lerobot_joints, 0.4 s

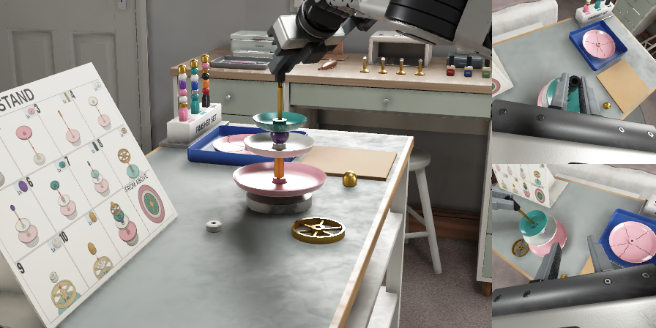R joints 109 78 -91 108 -78 56 -3, 505 -296 270, 64 42 -64, 55 -83 0, 42. L joints 111 15 -101 85 -92 40 31, 555 -101 255, 51 -57 -64, -75 -66 0, 17. Torso joints 344. Base. Camera 352 1195 484, 19 -94 -30, -98 -20 0
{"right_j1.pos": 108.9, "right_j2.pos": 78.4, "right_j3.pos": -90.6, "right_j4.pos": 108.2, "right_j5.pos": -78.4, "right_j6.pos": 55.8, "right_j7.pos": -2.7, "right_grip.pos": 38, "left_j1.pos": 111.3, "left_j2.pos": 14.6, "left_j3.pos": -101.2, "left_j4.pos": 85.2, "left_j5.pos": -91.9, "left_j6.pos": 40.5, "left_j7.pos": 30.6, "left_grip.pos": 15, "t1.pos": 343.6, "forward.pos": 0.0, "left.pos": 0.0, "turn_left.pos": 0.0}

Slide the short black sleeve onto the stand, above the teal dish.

{"right_j1.pos": 108.9, "right_j2.pos": 78.4, "right_j3.pos": -90.6, "right_j4.pos": 108.2, "right_j5.pos": -78.4, "right_j6.pos": 55.8, "right_j7.pos": -2.7, "right_grip.pos": 38, "left_j1.pos": 110.8, "left_j2.pos": 14.6, "left_j3.pos": -101.8, "left_j4.pos": 85.7, "left_j5.pos": -93.1, "left_j6.pos": 39.7, "left_j7.pos": 31.4, "left_grip.pos": 7, "t1.pos": 343.6, "forward.pos": -0.2, "left.pos": 0.0, "turn_left.pos": 0.0}
